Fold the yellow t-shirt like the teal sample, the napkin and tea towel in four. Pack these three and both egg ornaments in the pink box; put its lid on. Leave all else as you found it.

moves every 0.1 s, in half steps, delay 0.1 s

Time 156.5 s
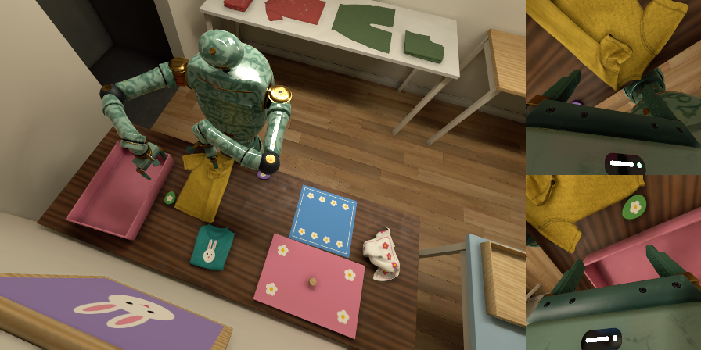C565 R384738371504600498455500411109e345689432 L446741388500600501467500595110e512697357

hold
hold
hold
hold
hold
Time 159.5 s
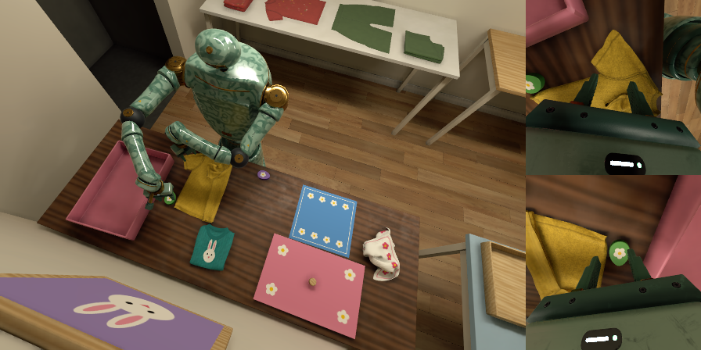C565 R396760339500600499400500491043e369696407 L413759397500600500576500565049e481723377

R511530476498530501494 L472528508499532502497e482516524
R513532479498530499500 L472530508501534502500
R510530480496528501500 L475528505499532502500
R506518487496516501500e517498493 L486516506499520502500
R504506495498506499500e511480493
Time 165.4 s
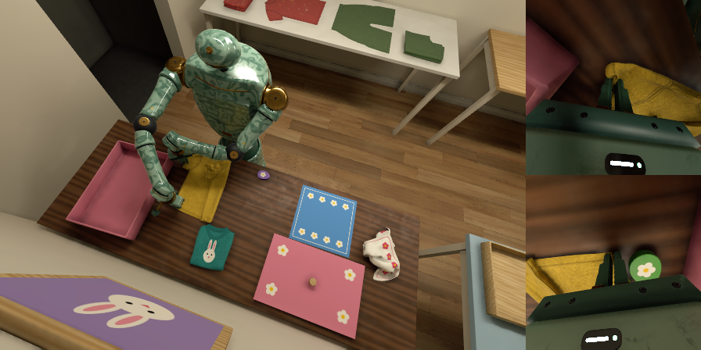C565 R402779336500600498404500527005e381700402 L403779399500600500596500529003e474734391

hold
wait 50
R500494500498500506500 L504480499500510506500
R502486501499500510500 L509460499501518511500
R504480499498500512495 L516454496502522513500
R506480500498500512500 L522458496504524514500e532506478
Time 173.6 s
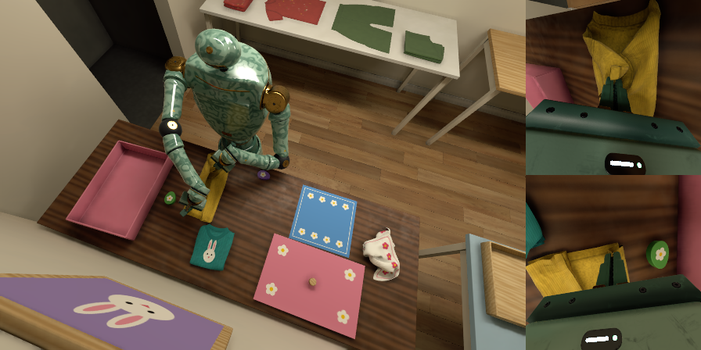C565 R418773331458590490411461525003e409699397 L448767387454587516571547448003e533756393

L499500502499502502500
hold
Le512484481
Le527460452
L500498500e536444438
Le543422421
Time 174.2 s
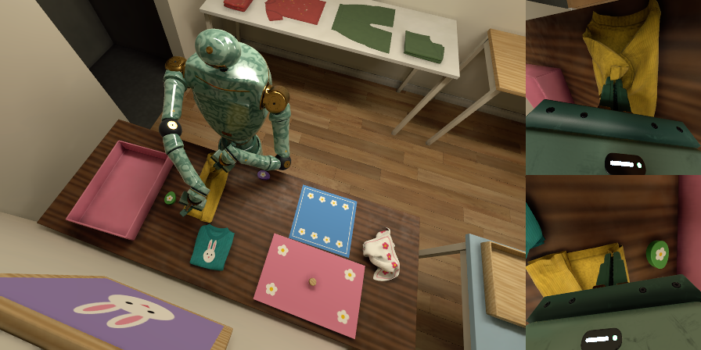C565 R418773331458590490411461525003e409699397 L448767387454587516571547447003e535754390

Le536422431
L502500501502500501500e525428445
Le520426450
Le513424452
Le507424456
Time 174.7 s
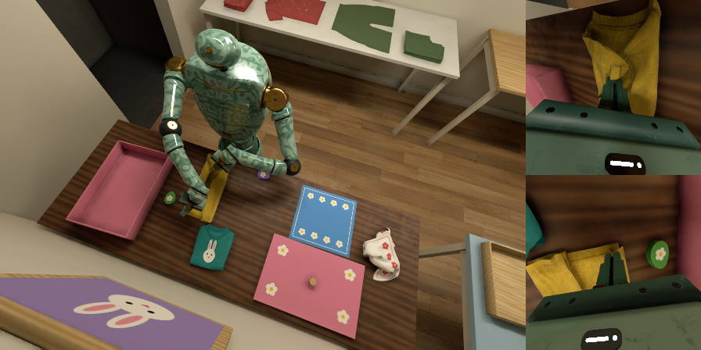C565 R417773331458590490411461525003e409699397 L447767387454587516571547447003e543735373

Le503426461
R499498502 Le499448475
L502498501
hold
hold
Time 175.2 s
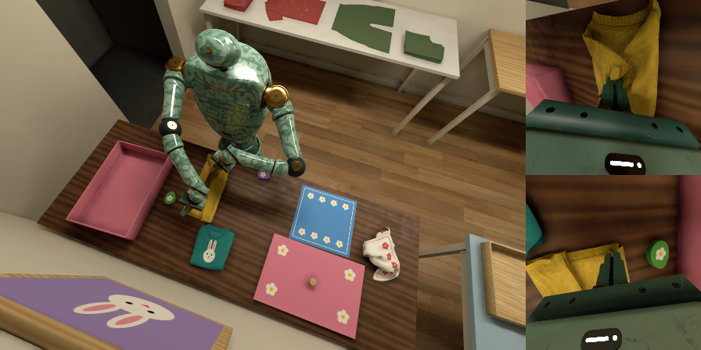C565 R417773331458590490411461525003e409699397 L447767387454587516571547447003e544720365

hold
hold
R502500501501500502500 L504506499499504502500
R502502501500498506500 L506512500498506506500
R504504501500498508500 L509514499498506508500
R504506501500498508500e518522503 L509512499495508509500
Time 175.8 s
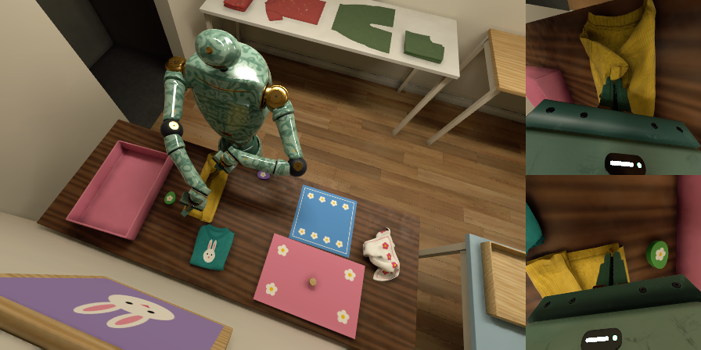C565 R418773331455589490412459524003e410700397 L449768387452586517568549445003e546721366

R502506501500500508500 L509514499496508507500
R502504501499500510500 L509514499498508508500
R502504501501498511500 L509514499498508508500
R502504501501498509500 L509512499498508508500
L506508502
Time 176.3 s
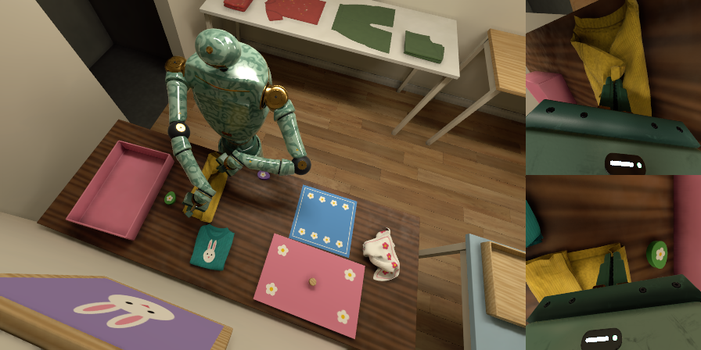C565 R418775331449585490416452523003e416705398 L451772386448583518560551439003e551724370

L502502501
R499500502
hold
R499500502500500500510 L499500502500500500510
R500498500500500500506 L499500502500500500507
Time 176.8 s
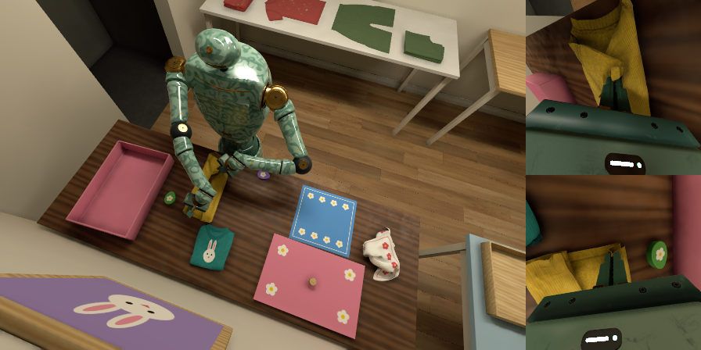C565 R419775331448585490416451523003e418706398 L451773386447583519559552438003e553724370

R500498500 L502500501
R501500502500500500497 L502500501
hold
R500498500500500500505
hold
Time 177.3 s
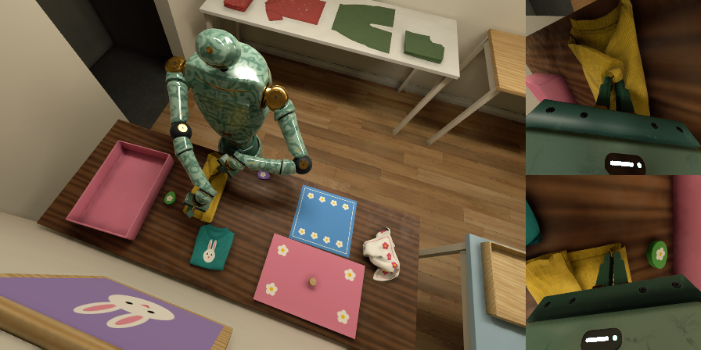C565 R419775331448585490416451523004e418706398 L451773386447582519559552438010e553724371

hold
R499498502500500500497
hold
R500500500500500500505
R500500500
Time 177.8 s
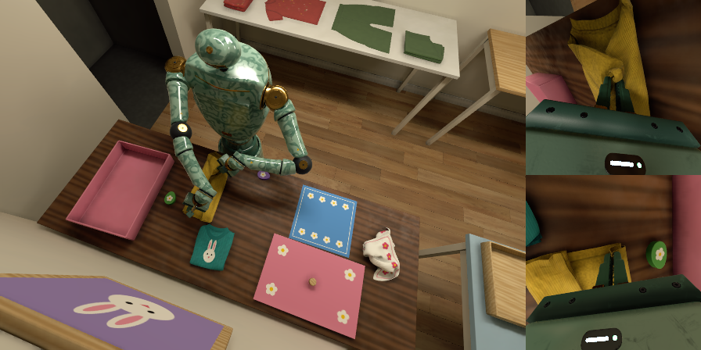C565 R418775331448585490416451523004e418706398 L451773386447583519559552438010e553724371

hold
hold
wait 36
R499498502500500500507 L500498500500500500509
L502500501
R502498501500500500508 L502500501500500500510
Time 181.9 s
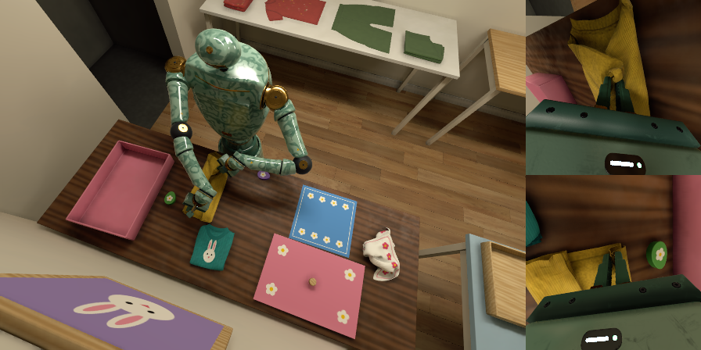C565 R418775331448585490416451523014e418706398 L451773386447582519559552438019e553724371

L504500499
R504498501498500499505 L507496498499500498506
R506490500499500496500 L509488499497498495500
R508478500500502494505 L513478498499496491506
R514466502499502491500 L516468495499496489500
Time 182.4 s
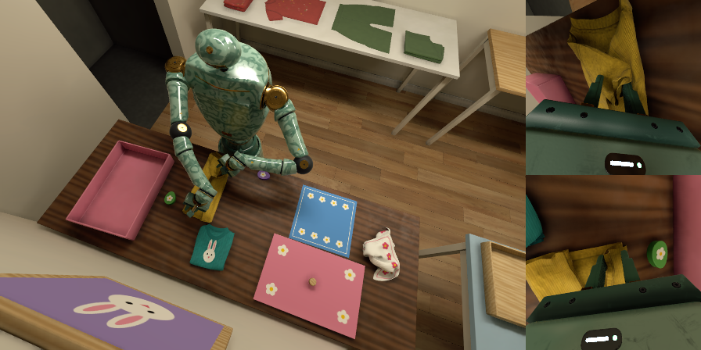C565 R419774331449585490415452523027e417705398 L453772386448584518560551438035e554723370

R516460503499500491506 L518464495501496490505
R511466505500498492500 L516468496501492490500
R506472506503494490506 L514474496502486488505
R500476508505488489500 L512478495504480487500
R494478513505484489507 L510480495506476487505
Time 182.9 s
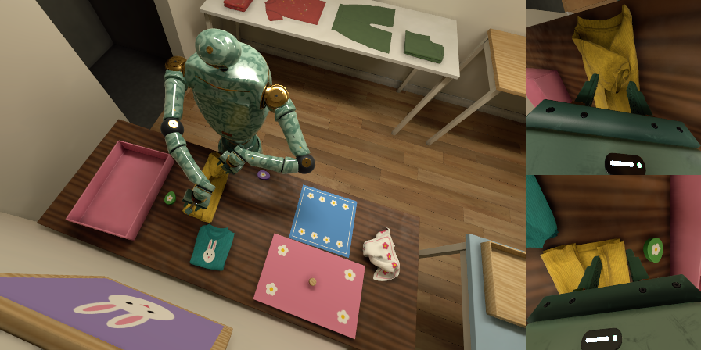C565 R422766331456589489412459522044e410697397 L457764384455588515569545443051e554716367

R489482515507482490500 L509484497506472487500
R484482518508482488506 L511486497507470485505
R482484519508482488500 L511486497507472485500
R477486520508482488506 L509486497507472485506
R475488522508482488500 L507488496507472485500
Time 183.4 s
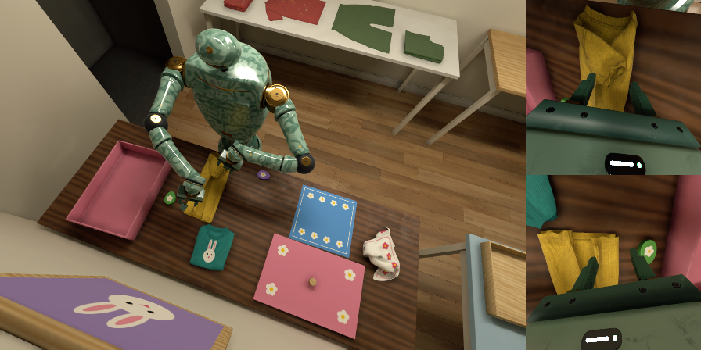C565 R419761335467594488406467505057e395691397 L460760383463592510586538465061e552710364

R474486523508482488506 L509490497507472485505
R477486522509482490500 L509488497507472485500
R477486522509482490507 L509488497507470485505
R478486523508482488500 L509488497507470485500
R481486521508482488505 L509488497507472485504
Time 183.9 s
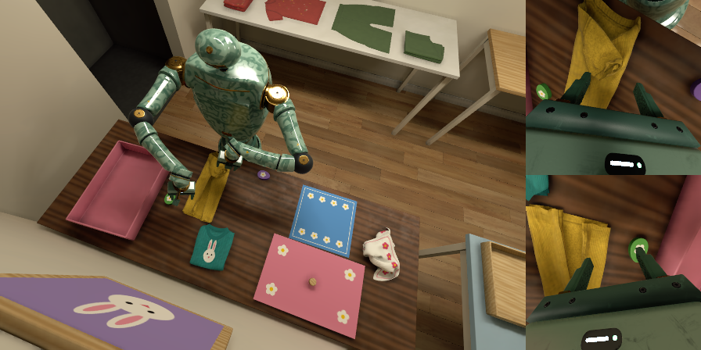C565 R413758341479597491404478486076e380689402 L463757382473596507596527492077e548704362

R485486521507482490500 L509486497506472487500
R488486517506480494503 L509486497504470489503
R491486516506476495500 L507486496502470492500
R491486516505474497503 L507486496502470492504
R493486517505474497500 L509486497502468492500
